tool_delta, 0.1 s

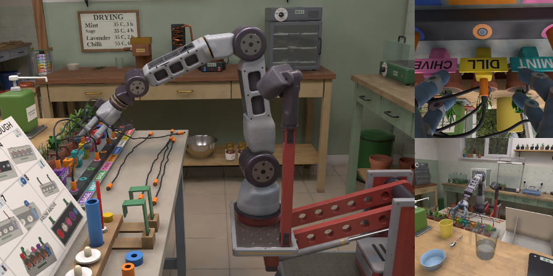R -407 407 1332, -70 71 2, -1 1 -100, 88, tips 18 -52 147, 18 52 147, -18 48 147, -18 -49 147. Base. Camera 1295, -1 30 95, 100 2 0

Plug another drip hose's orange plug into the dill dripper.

R500500500500500500501t500499500i500500499m500503500r500497500 B500500500
